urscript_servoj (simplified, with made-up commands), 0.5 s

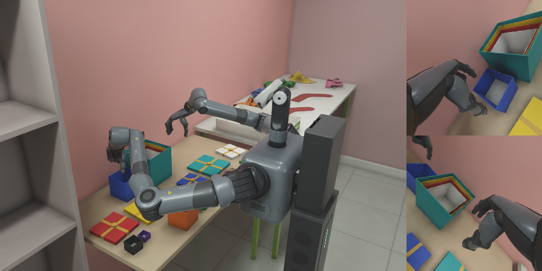R joints 54 60 -34 109 62 -80 36, 635 -186 968, 1 1 -100, 96 26 1, 69, tips 17 4 123, 27 89 125, 6 90 124, -16 90 121. L joints 59 49 -39 90 64 -72 16, 702 155 923, 2 -1 -100, -88 48 -2, 52, tips 17 1 124, 28 -92 125, 6 -44 75, -13 -40 67. Torso joints 517. Base. Camera -346 1114 1698, 49 -77 -42, -84 -54 1
right: servoj([0.9509, 1.0505, -0.5929, 1.9043, 1.0812, -1.4047, 0.6296])
right: rq_move(72)
right: set_thumb([0.017, 0.004, 0.123])
right: set_index([0.027, 0.089, 0.125])
right: set_middle([0.006, 0.090, 0.124])
right: set_ring([-0.016, 0.090, 0.121])
left: servoj([1.0380, 0.8505, -0.6833, 1.5646, 1.1201, -1.2482, 0.2705])
left: rq_move(116)
left: set_thumb([0.017, 0.001, 0.124])
left: set_index([0.028, -0.092, 0.125])
left: set_middle([0.006, -0.044, 0.075])
left: set_ring([-0.013, -0.040, 0.067])
set_torso([0.517])
set_base([0.000, 0.000, 0.0000])

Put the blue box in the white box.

right: servoj([0.8636, 1.2281, -0.5184, 2.0407, 1.0453, -1.5318, 0.9455])
right: rq_move(71)
right: set_index([0.028, 0.089, 0.125])
left: servoj([1.0591, 0.7399, -0.7497, 1.4186, 1.1739, -1.1385, 0.0652])
left: set_index([0.028, -0.093, 0.125])
set_base([0.000, 0.000, 0.0002])
